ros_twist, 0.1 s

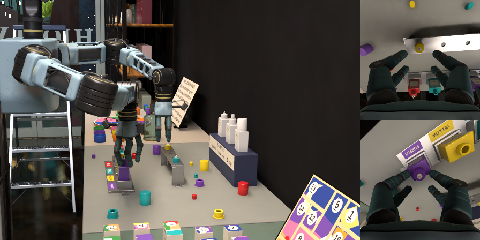R 352 -150 97, 2 1 -100, 49 87 2, 35, tips 18 -26 131, 19 26 131, -19 26 131, -19 -26 131. L 496 77 120, 0 1 -100, -8 -100 -1, 48, tips 19 32 131, 19 -32 131, -19 -32 131, -19 32 131. Base. Camera 238 -1669 523, 18 97 -19, 98 -18 2

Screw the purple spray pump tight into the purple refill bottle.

right_twist: {linear: {x: 0.000, y: -0.004, z: 0.000}, angular: {x: 0.00, y: 0.00, z: -0.03}}
right_gripper: {position: 0.033}
right_thumb: {thumb_x: 0.000, thumb_y: 0.024, thumb_z: 0.000}
right_index: {index_x: 0.000, index_y: -0.025, index_z: 0.000}
right_middle: {middle_x: 0.000, middle_y: -0.030, middle_z: 0.000}
right_ring: {ring_x: 0.000, ring_y: 0.030, ring_z: 0.000}
left_twist: {linear: {x: 0.000, y: 0.000, z: 0.000}, angular: {x: 0.00, y: 0.00, z: 0.00}}
left_gripper: {position: 0.048}
left_thumb: {thumb_x: 0.000, thumb_y: 0.000, thumb_z: 0.000}
left_index: {index_x: 0.000, index_y: 0.000, index_z: 0.000}
left_middle: {middle_x: 0.000, middle_y: 0.000, middle_z: 0.000}
left_ring: {ring_x: 0.000, ring_y: 0.000, ring_z: 0.000}
cmd_vel: {linear: {x: 0.000, y: 0.000}, angular: {z: 0.00}}
